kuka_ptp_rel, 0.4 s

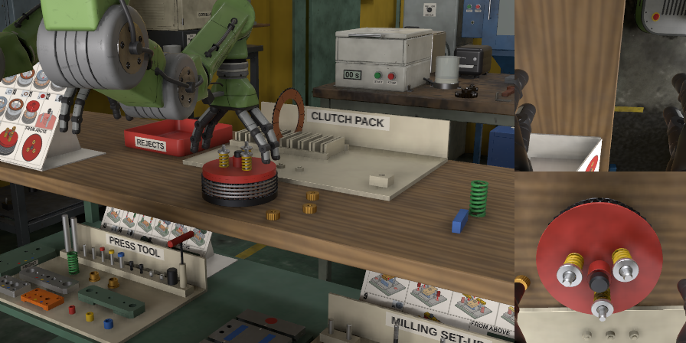R joints -15 5 49 57 122 146 46, 535 -78 988, -1 0 -100, 0 100 0, 126, tips 18 -86 138, 18 84 139, -18 84 139, -18 -84 139. L joints 3 -25 82 59 68 -156 65, 464 220 1037, 0 0 -100, -100 -1 0, 126, tips 18 74 147, 18 -74 147, -18 -74 147, -18 74 147. Torso joints 815. Base. Camera -451 -799 1302, 80 54 -28, 56 -83 -2

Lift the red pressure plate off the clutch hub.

R: PTP_REL {A1 0.46, A2 4.64, A3 -8.52, A4 -0.46, A5 6.17, A6 -8.29, A7 5.68}
R: SET_thumb({thumb_x 0.0, thumb_y 1.1, thumb_z 0.5})
R: SET_index({index_x 0.0, index_y -0.6, index_z 0.3})
R: SET_middle({middle_x 0.0, middle_y -0.8, middle_z 0.3})
R: SET_ring({ring_x 0.0, ring_y 1.4, ring_z 0.0})
L: PTP_REL {A1 -0.02, A2 0.68, A3 -0.41, A4 -0.43, A5 -0.11, A6 0.12, A7 -0.09}
